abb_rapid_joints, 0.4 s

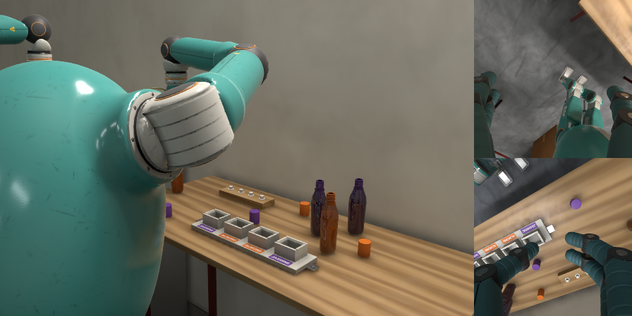R joints 125 13 -73 63 100 -96 21, 466 149 245, -1 -1 -100, 56 83 -1, 31, tips 0 -26 145, 12 22 146, -12 22 146. L joints 95 137 -60 131 -58 92 -38, 259 427 296, -1 0 -100, 49 -87 0, 126, tips 0 75 145, 12 -74 147, -12 -74 147. Torso joints 423. Base. Camera -391 -632 501, 80 55 -26, 57 -82 0
T_ROB_R: MoveAbsJ [124.6,13.5,-72.9,62.8,100.3,-95.6,20.6], vmax, fine, tool0;
T_ROB_R: g_MoveTo 30.8;
T_ROB_R: Set_thumb [0.0,-25.6,144.8];
T_ROB_R: Set_index [11.5,22.3,146.0];
T_ROB_R: Set_middle [-11.5,22.3,146.0];
T_ROB_L: MoveAbsJ [95.1,136.5,-60.3,131.4,-58.3,91.6,-38.3], vmax, fine, tool0;
T_ROB_L: g_MoveTo 126.1;
T_ROB_L: Set_thumb [0.0,75.1,145.4];
T_ROB_L: Set_index [11.5,-74.0,146.6];
T_ROB_L: Set_middle [-11.5,-74.0,146.6];
Set_torso [423.4];
Set_base [0.0,0.0,0.0];

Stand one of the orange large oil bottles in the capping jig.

T_ROB_R: MoveAbsJ [125.3,9.3,-73.0,56.3,99.4,-95.1,19.2], vmax, fine, tool0;
T_ROB_R: g_MoveTo 34.1;
T_ROB_R: Set_thumb [0.0,-26.5,145.6];
T_ROB_R: Set_index [11.5,25.0,146.7];
T_ROB_R: Set_middle [-11.5,25.0,146.7];
T_ROB_L: MoveAbsJ [95.0,136.9,-60.5,131.2,-58.4,91.7,-38.8], vmax, fine, tool0;
